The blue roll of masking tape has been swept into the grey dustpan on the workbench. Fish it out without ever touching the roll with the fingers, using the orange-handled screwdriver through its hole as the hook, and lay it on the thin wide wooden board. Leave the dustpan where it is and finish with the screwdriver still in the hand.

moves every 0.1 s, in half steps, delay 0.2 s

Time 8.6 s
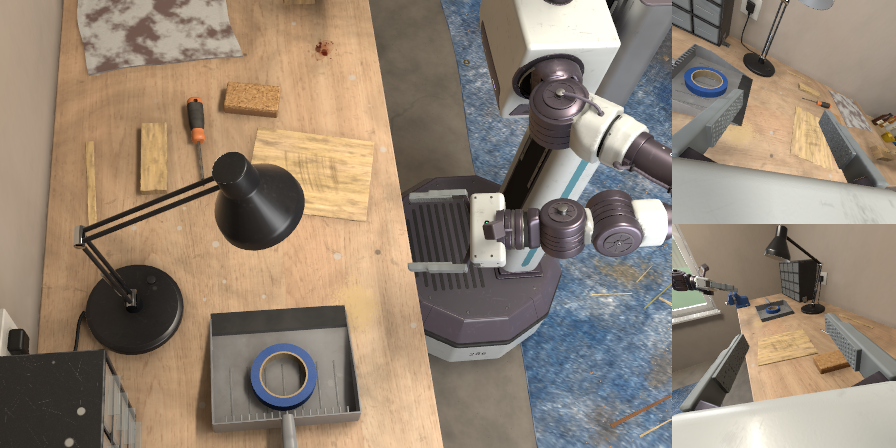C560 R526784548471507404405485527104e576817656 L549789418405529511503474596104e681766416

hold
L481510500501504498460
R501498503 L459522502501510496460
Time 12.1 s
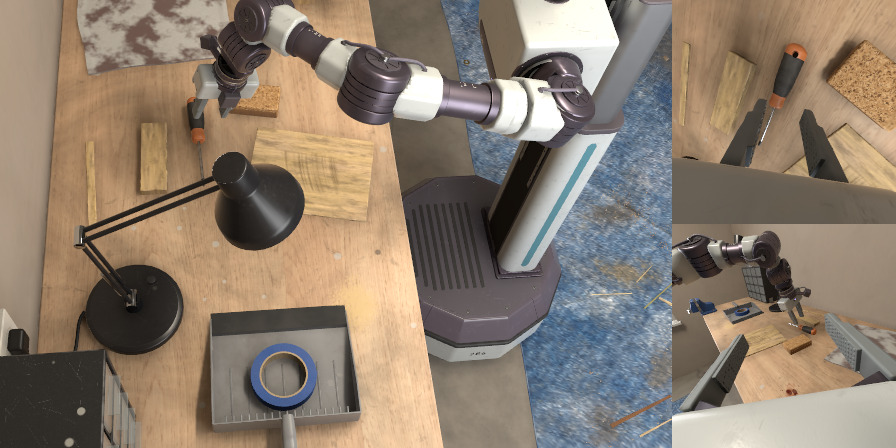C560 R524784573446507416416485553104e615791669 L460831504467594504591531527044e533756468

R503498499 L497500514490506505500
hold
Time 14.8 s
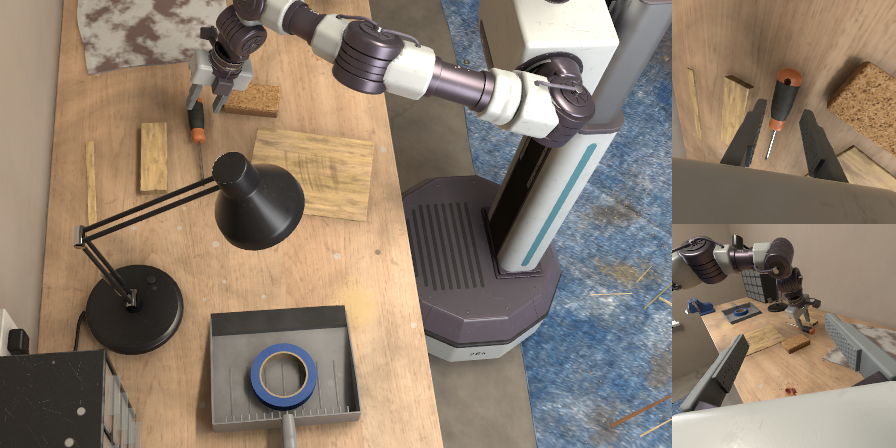C560 R524785574445507417417485554104e615792669 L456837511463593494591537516044e532760482

L498510499
L499510497
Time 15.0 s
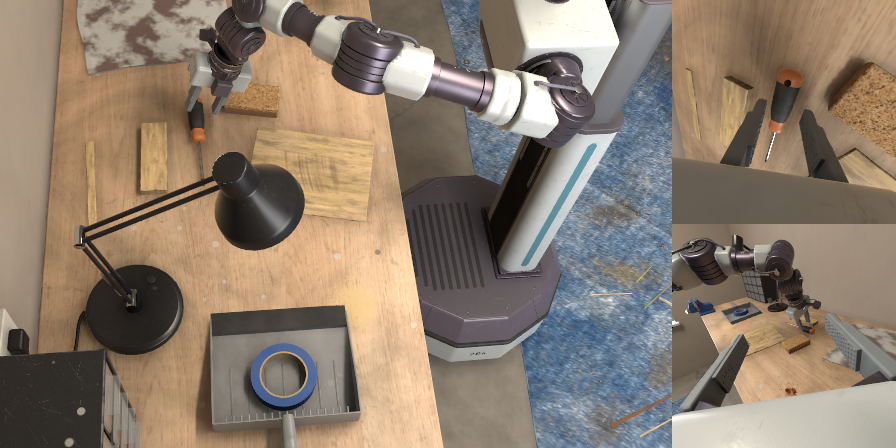C560 R524785574445507417417485554104e615792669 L455838511463593494591537516044e532761483

L499510497
L499510497
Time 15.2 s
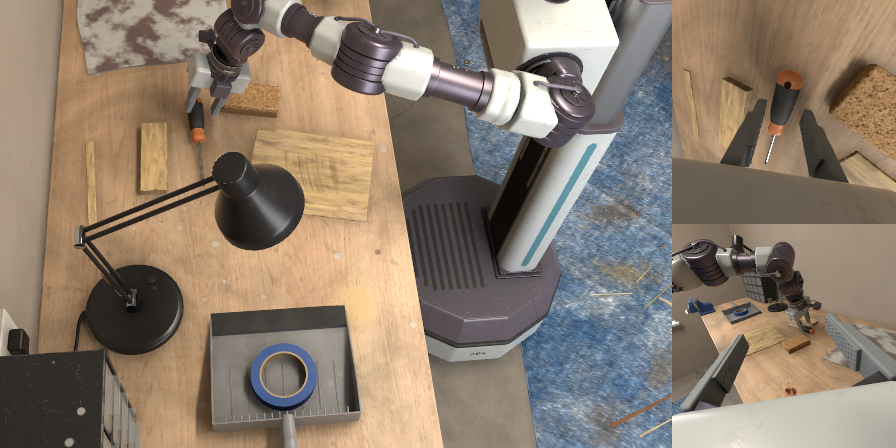C560 R524785574445507417417485554104e615792669 L455839511463593494591537516044e532762483

L499510497
L499510497
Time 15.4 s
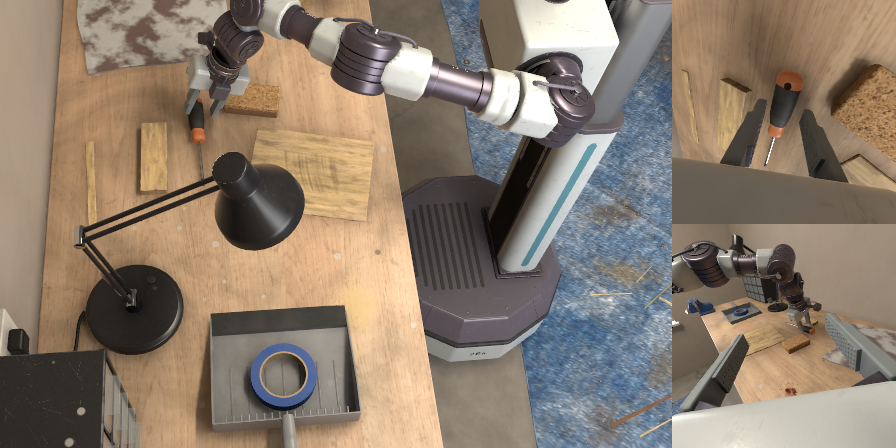C560 R524785574445507417417485554104e615792669 L454840511463593494591537516044e531763484

L499510497
L499510497
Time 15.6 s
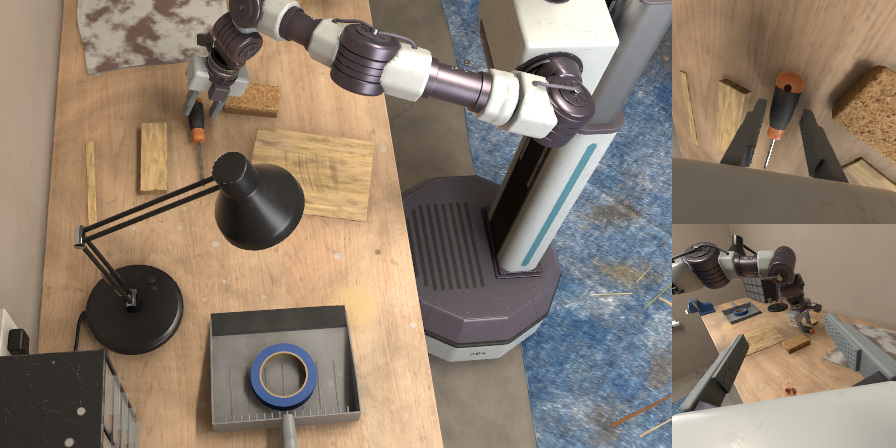C560 R524785574445507417417485554104e615792669 L454841511463593494591537516044e531764484

L499510496
L501510496
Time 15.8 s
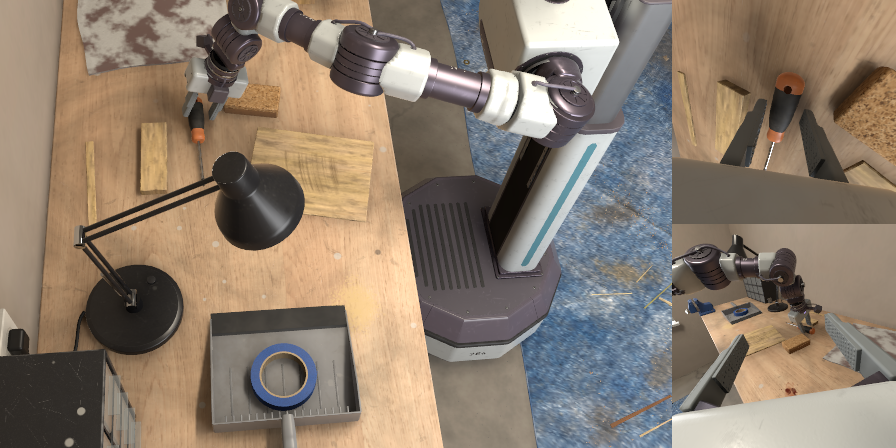C560 R524785574445507417417485554104e615792669 L453842511463593494591537516044e531765485

L501508498
L501506498
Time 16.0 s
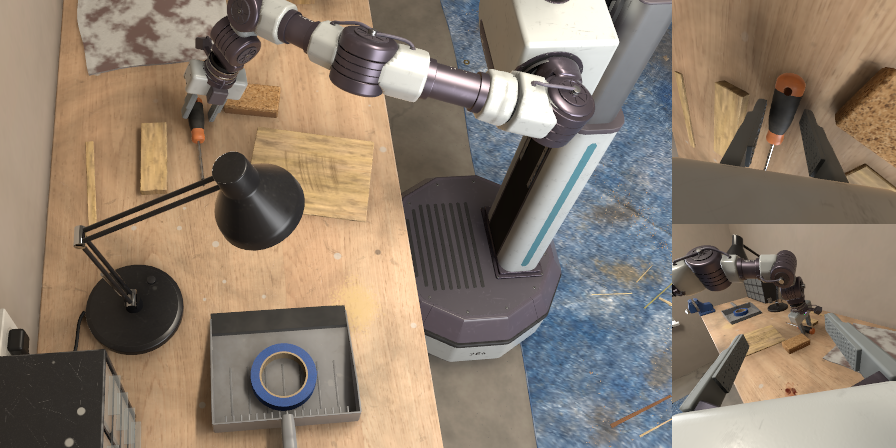C560 R524785574445507417417485554104e615792669 L453844511463593494591537516044e531766485

L499506497
L501506498
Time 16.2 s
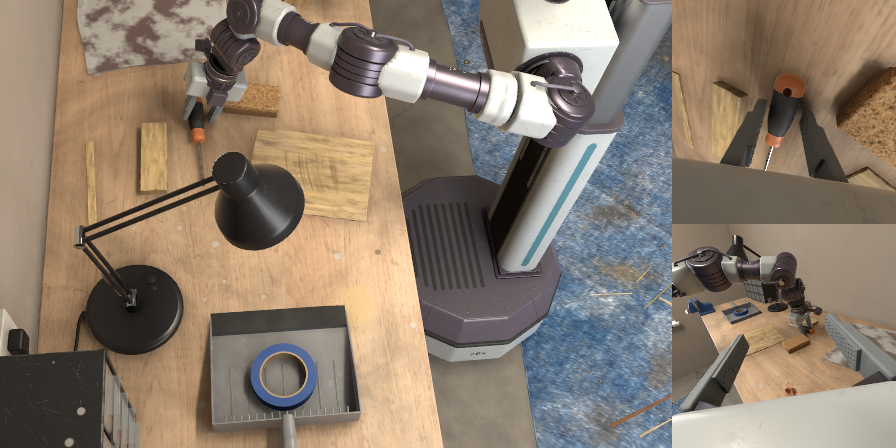C560 R524785574445507417417485554104e615792669 L453845510463593494591537516044e531766485

L505498498
hold
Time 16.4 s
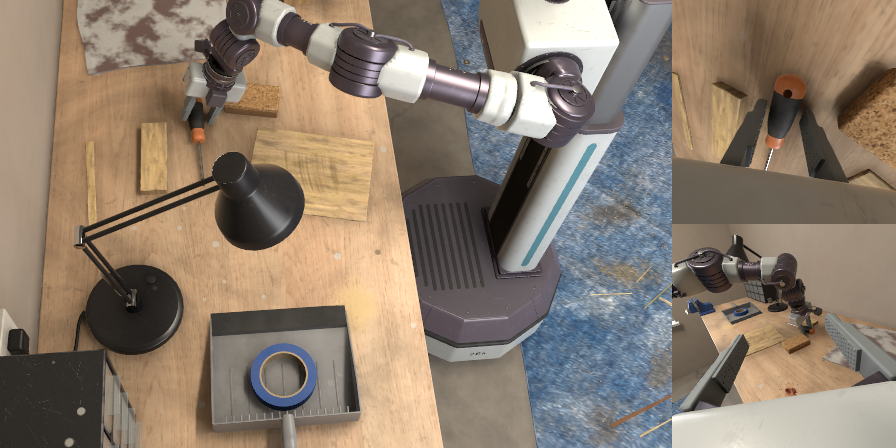C560 R524785574445507417417485554104e615791669 L452845510463593494591537516044e531767485

hold
L503498499
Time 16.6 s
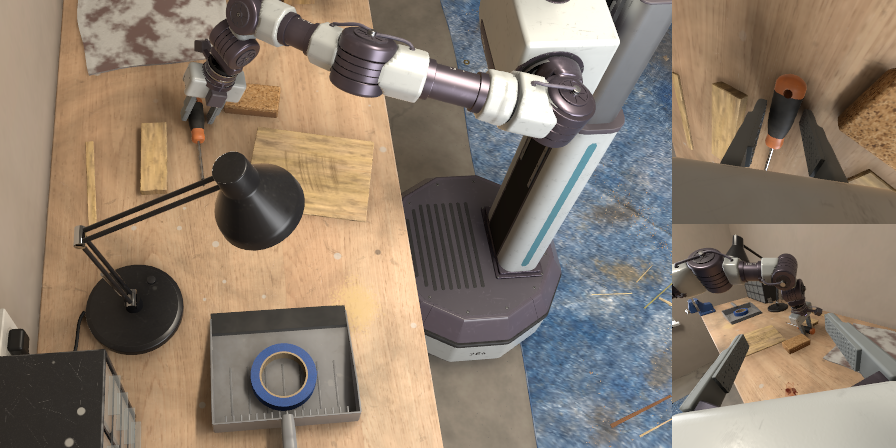C560 R524784574445507417417485554104e615791669 L452845510463593494591537516044e531767485

hold
hold
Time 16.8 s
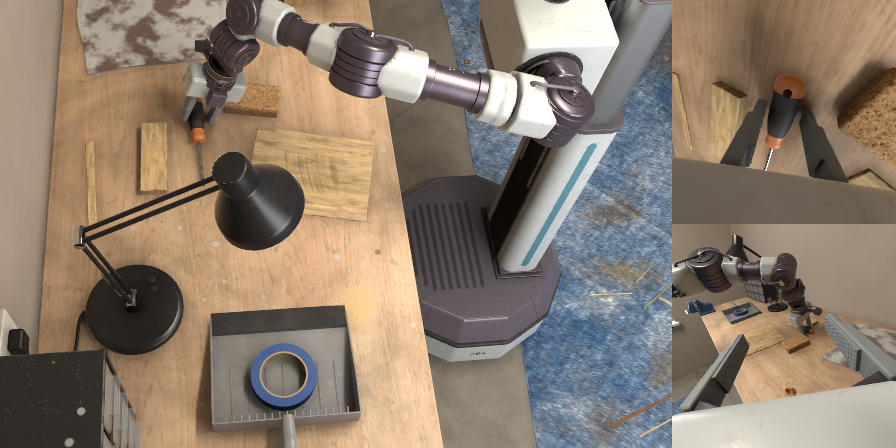C560 R524785574445507417417485554104e615791669 L453845510463593494591537516044e531767485

L503500499500500500460
L503502499500500500460
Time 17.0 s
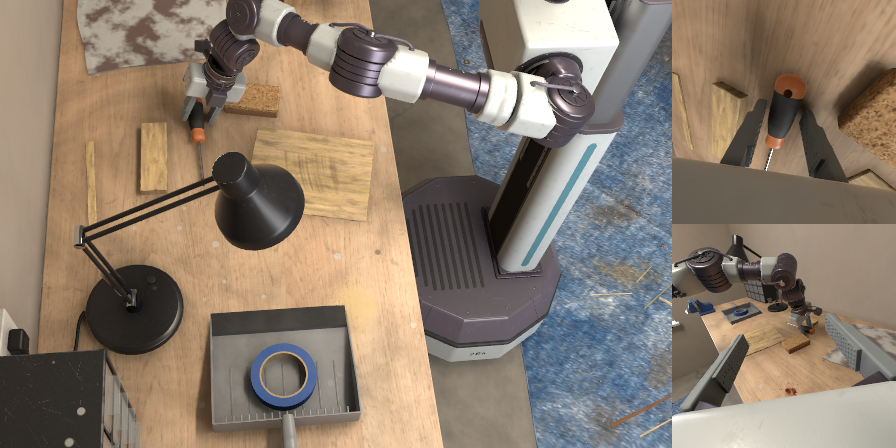C560 R524785574445507417417485554104e615792669 L452845510463593494591537516044e531767485

L503502497500500500460
L501502496500500500462
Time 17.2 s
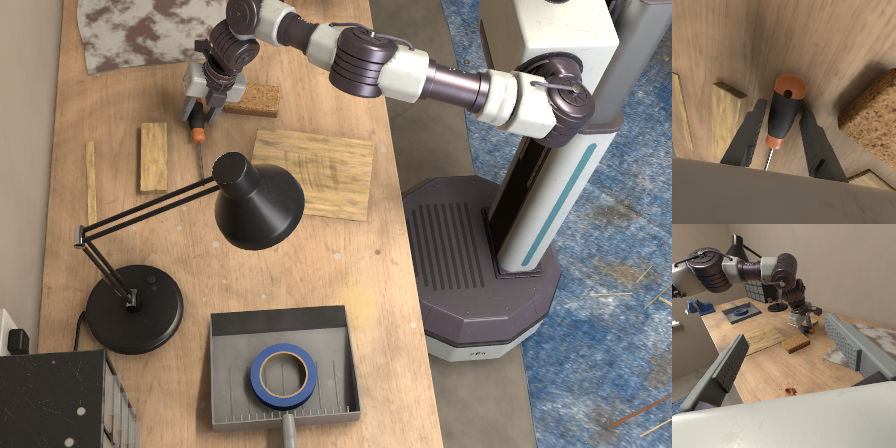C560 R524785574445507417417485554104e615792669 L452845510463593494591537516044e531767485

L503502497
hold
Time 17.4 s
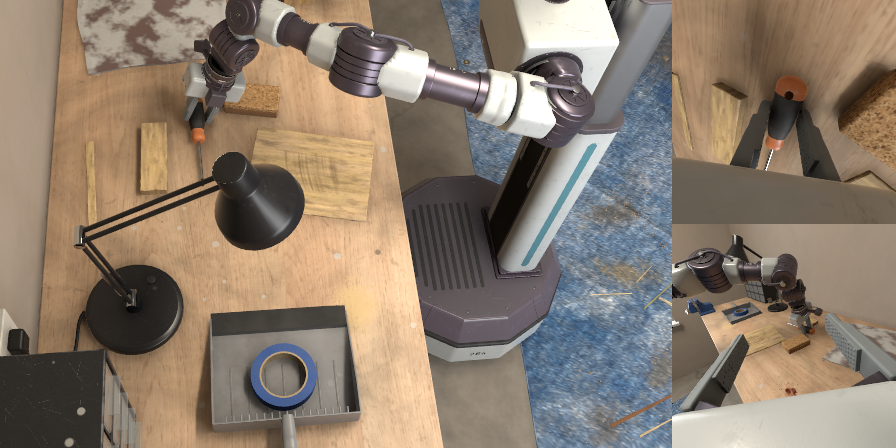C560 R524785574445507417417485554104e615791669 L452845511463593494591537516034e531767486

hold
L507482498
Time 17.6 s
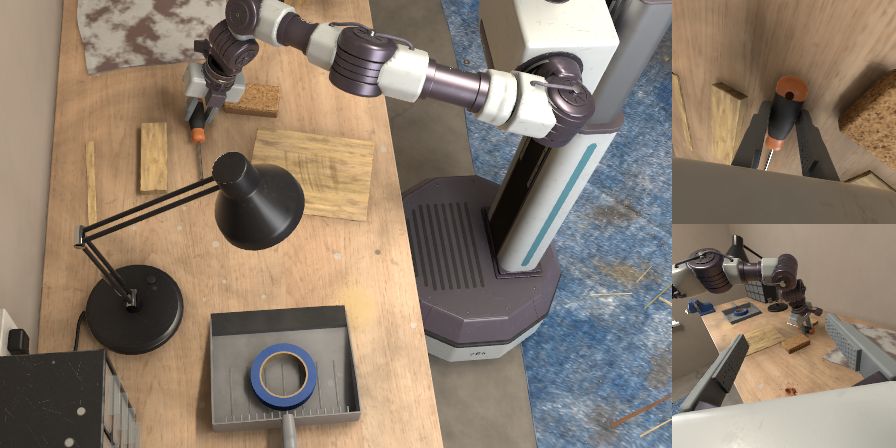C560 R524784574445507417417485554104e615791669 L452845511463593494591537516033e531767486

L510460497
L513444488500506500500
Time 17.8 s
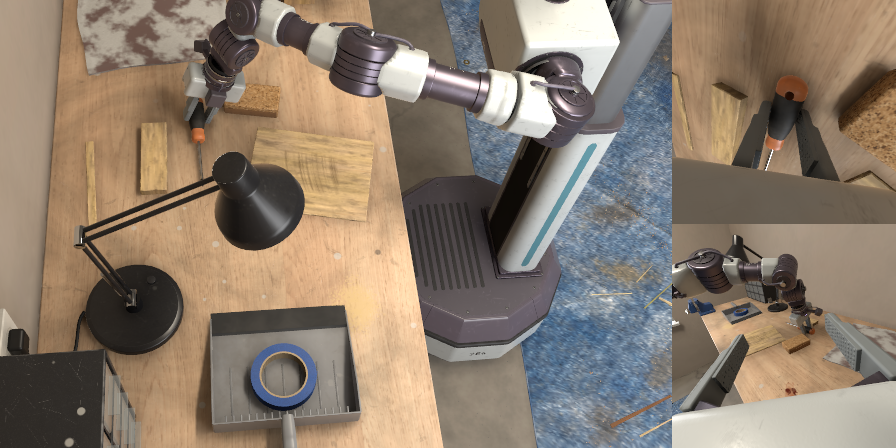C560 R524784574445507417417485554104e615791669 L452845511463593494591537516033e531767486

L517446476499514497500
L520462456498522493500
